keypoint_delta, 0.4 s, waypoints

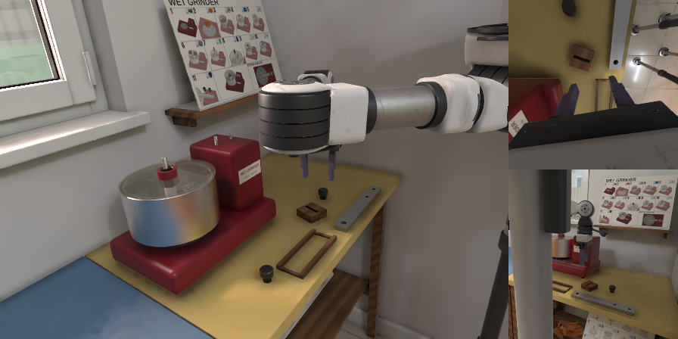R 134 355 796, 0 100 1, 92 0 -40, 56. Base. Camera 498, -3 38 92, 100 8 0

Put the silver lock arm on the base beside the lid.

R630588561509501514492500485 B500500500
